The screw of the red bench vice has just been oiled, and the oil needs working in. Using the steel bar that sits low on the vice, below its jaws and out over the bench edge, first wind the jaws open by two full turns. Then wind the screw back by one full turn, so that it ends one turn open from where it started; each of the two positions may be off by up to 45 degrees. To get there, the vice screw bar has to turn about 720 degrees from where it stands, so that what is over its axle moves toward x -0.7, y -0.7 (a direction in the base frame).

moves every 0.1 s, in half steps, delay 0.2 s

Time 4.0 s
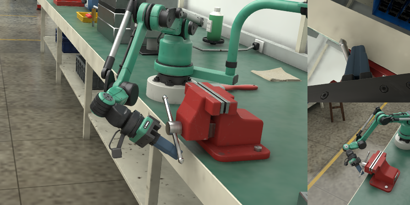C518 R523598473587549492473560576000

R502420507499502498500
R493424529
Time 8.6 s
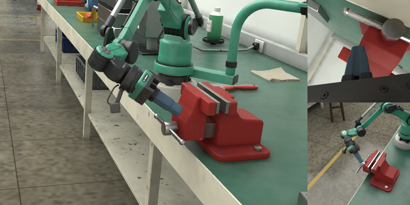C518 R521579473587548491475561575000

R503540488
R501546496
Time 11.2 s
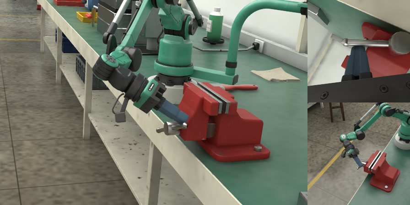C518 R523583471587548492474560576000

R475484502
R457462508
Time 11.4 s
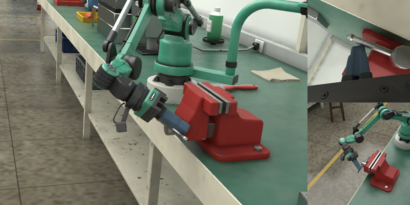C518 R523585470587548492474560576000

R447452508
R462466505
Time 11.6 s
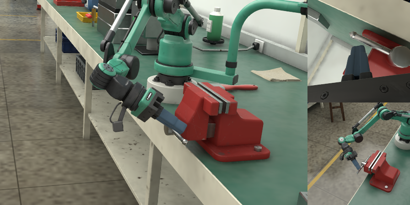C518 R520582470587548492474560576000

R483486502
R498498501
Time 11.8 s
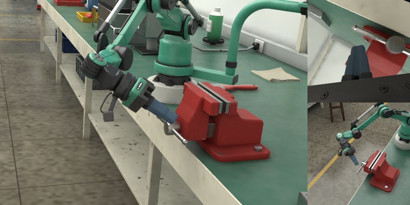C518 R514577471587548491474560576000

hold
R498500500498500501540
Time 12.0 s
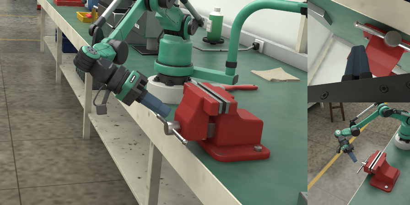C518 R513577471587548492474560576000

R486498497497504505540
R472494495495510511540
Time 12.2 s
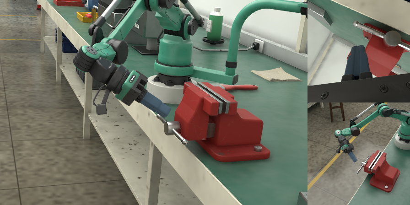C518 R513577471587549491474560575000

R460488495495516519540
R454480493492520525540
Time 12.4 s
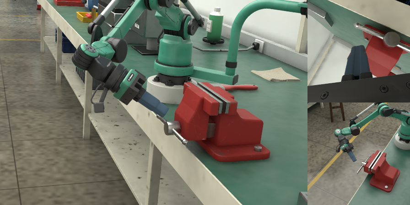C518 R510576470585552488474561575017

R457470492492522527538
R467464492492520525500
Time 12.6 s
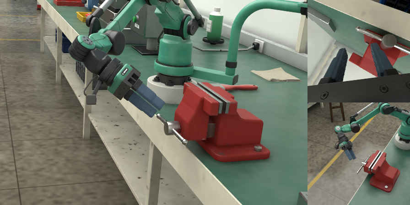C518 R506574470579558480474560575057

R481468495493516521500
R490474498494510515500
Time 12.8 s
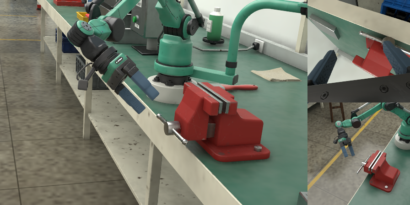C518 R502570469571565473474560576076

hold
R500496500500502502500
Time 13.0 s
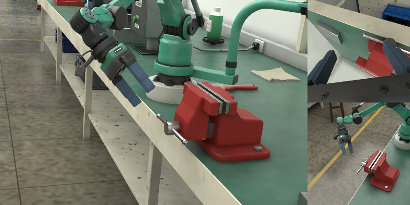C518 R501567469566568469474560575076

hold
hold
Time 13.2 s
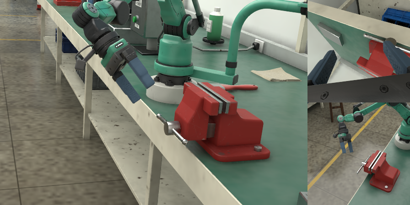C518 R501567469565569468473560575076

hold
hold
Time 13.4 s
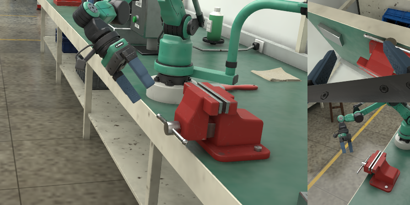C518 R501567469565569468474560575076

hold
hold
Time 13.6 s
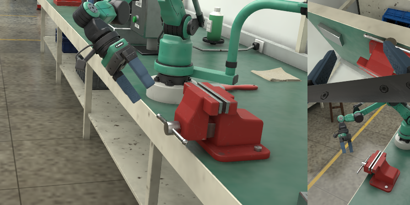C518 R501567469565569468474560575076

hold
hold
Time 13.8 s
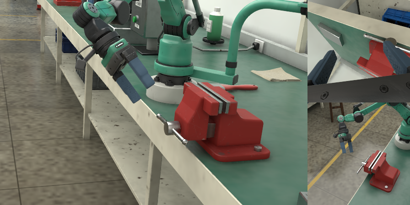C518 R501567469565569468474560575076

hold
hold
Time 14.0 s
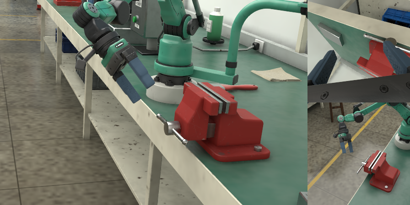C518 R501567469565569468474560575076

done
